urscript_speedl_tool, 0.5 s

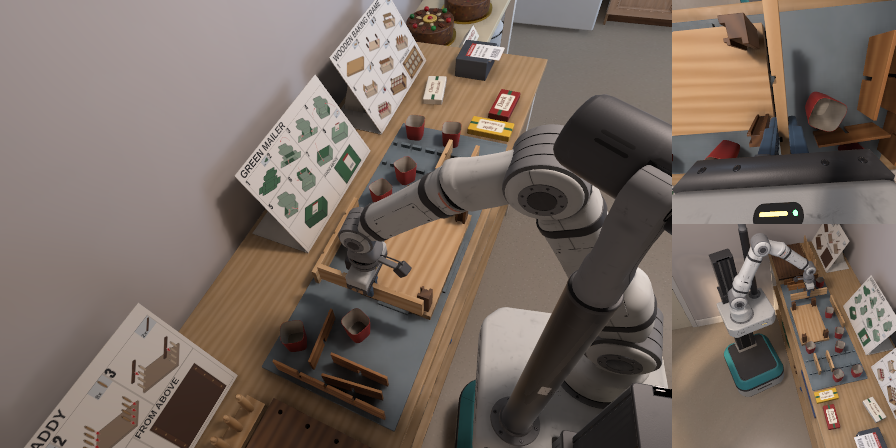R -60 919 515, 0 100 0, -45 0 -89, 12. Base. Camera 1033, -12 79 61, 99 15 0

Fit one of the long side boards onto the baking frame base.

speedl(in_tool([-0.012, -0.076, -0.084, 0.00, 0.01, 0.68]), a=5)
rq_move(255)
set_base([0.000, 0.000, 0.000])
